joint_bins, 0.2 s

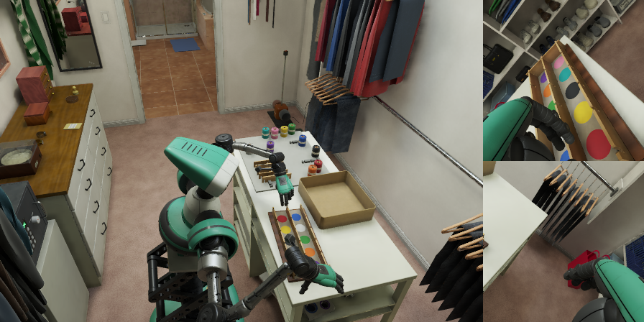R joints -61 77 117 108 97 -95 6, 377 -491 285, 0 0 -100, 100 0 0, 96, tips 15 -12 123, 21 106 124, 4 106 125, -13 107 122, -28 104 102. L joints 99 57 -78 113 110 -65 -43, 472 94 110, 15 -2 -99, 5 100 -1, 16, tips 15 -31 124, 23 -63 126, 6 -63 126, -10 -40 66, -21 -39 59. Torso joints 168. Base. Camera -29 -1063 1293, 19 78 -60, 97 -24 0

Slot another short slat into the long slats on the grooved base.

128 128 128 128 128 128 128 255 128 128 128 128 128 128 128 128 128 128 128 128 128 128 128 120 150 137 122 140 121 100 44 128 128 128 128 128 128 128 128 128 128 128 128 128 128 128 128 128 128 128
